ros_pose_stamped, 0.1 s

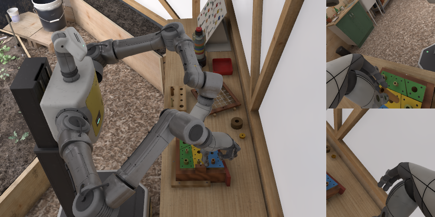R 612 -385 342, 0 0 -100, 94 34 0, 66, tips 12 10 134, 25 92 135, 7 92 135, -11 43 71. L 548 -125 189, 6 12 -99, 58 80 13, 6, tips 16 -37 134, 26 -62 135, 6 -58 135, -11 -47 60. Base. Camera 517 -1118 1268, -7 73 -69, 100 3 -7
right_pose: {position: {x: 0.6124, y: -0.3850, z: 0.3417}, orientation: {x: -0.573, y: -0.820, z: -0.001, w: 0.002}}
right_gripper: {position: 0.0655}
right_thumb: {thumb_x: 0.0120, thumb_y: 0.0101, thumb_z: 0.1338}
right_index: {index_x: 0.0252, index_y: 0.0918, index_z: 0.1354}
right_middle: {middle_x: 0.0067, middle_y: 0.0918, middle_z: 0.1350}
right_ring: {ring_x: -0.0109, ring_y: 0.0435, ring_z: 0.0711}
left_pose: {position: {x: 0.5481, y: -0.1247, z: 0.1892}, orientation: {x: 0.307, y: 0.949, z: 0.066, w: 0.011}}
left_gripper: {position: 0.0064}
left_thumb: {thumb_x: 0.0164, thumb_y: -0.0374, thumb_z: 0.1338}
left_index: {index_x: 0.0259, index_y: -0.0623, index_z: 0.1351}
left_middle: {middle_x: 0.0064, middle_y: -0.0576, middle_z: 0.1353}
left_ring: {ring_x: -0.0107, ring_y: -0.0471, ring_z: 0.0600}
base: {forward: 0.0000, left: 0.0000, turn_left: 0.000}

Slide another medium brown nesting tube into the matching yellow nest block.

right_pose: {position: {x: 0.6123, y: -0.3845, z: 0.3419}, orientation: {x: -0.572, y: -0.820, z: -0.001, w: 0.002}}
right_gripper: {position: 0.0658}
right_thumb: {thumb_x: 0.0115, thumb_y: 0.0098, thumb_z: 0.1338}
right_middle: {middle_x: 0.0067, middle_y: 0.0920, middle_z: 0.1350}
right_ring: {ring_x: -0.0109, ring_y: 0.0436, ring_z: 0.0708}
left_pose: {position: {x: 0.5555, y: -0.1482, z: 0.1722}, orientation: {x: 0.298, y: 0.952, z: 0.067, w: 0.019}}
left_gripper: {position: 0.0000}
left_thumb: {thumb_x: 0.0170, thumb_y: -0.0471, thumb_z: 0.1304}
left_index: {index_x: 0.0243, index_y: -0.0553, index_z: 0.1325}
left_middle: {middle_x: 0.0063, middle_y: -0.0545, middle_z: 0.1339}
left_ring: {ring_x: -0.0107, ring_y: -0.0472, ring_z: 0.0600}
base: {forward: -0.0001, left: 0.0002, turn_left: 0.000}
